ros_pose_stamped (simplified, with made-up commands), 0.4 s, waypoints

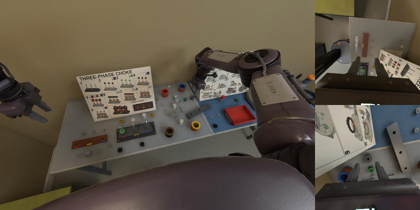R 601 -408 84, 0 0 -100, -99 13 0, 45. L 456 355 314, 0 0 -100, 100 -1 0, 41. Base. Camera 127 -17 710, 55 -14 -82, -24 -97 0
right_pose: {position: {x: 0.6009, y: -0.4075, z: 0.0841}, orientation: {x: -0.660, y: 0.751, z: -0.001, w: 0.001}}
right_gripper: {position: 0.0445}
left_pose: {position: {x: 0.4558, y: 0.3552, z: 0.3136}, orientation: {x: 0.712, y: 0.702, z: -0.001, w: 0.001}}
left_gripper: {position: 0.0408}
base: {forward: 0.0000, left: 0.0000, turn_left: 0.000}

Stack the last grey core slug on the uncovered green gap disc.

right_pose: {position: {x: 0.6000, y: -0.4067, z: 0.0253}, orientation: {x: -0.660, y: 0.751, z: -0.001, w: 0.001}}
left_pose: {position: {x: 0.4555, y: 0.3555, z: 0.3136}, orientation: {x: 0.712, y: 0.702, z: -0.001, w: 0.002}}
base: {forward: 0.0000, left: -0.0002, turn_left: 0.000}
